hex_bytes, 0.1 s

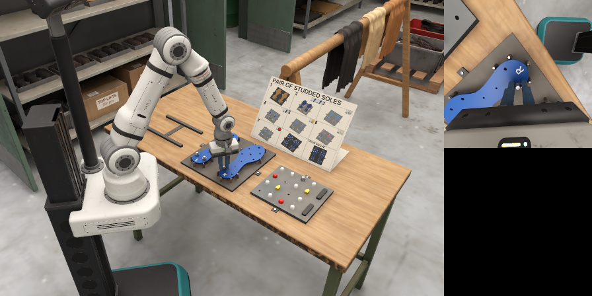R 9 984 1204, 1 100 0, -96 1 -28, 15. Base. Camera 1022, 0 59 80, 100 0 0

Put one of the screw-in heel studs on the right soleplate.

7FB8078018017FFAD9FF3800800800
